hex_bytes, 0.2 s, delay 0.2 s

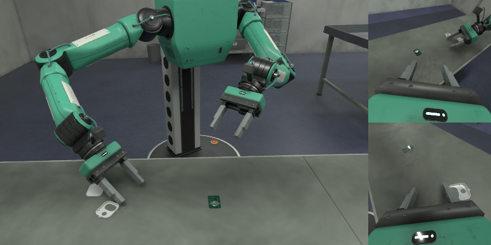R -152 468 532, 67 64 -37, -48 0 -87, 68. L 102 359 636, -54 57 -62, -75 0 66, 66. Camera 483, -1 47 88, 100 3 0

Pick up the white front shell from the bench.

82E7FB7D1800800800609801801801800800800659
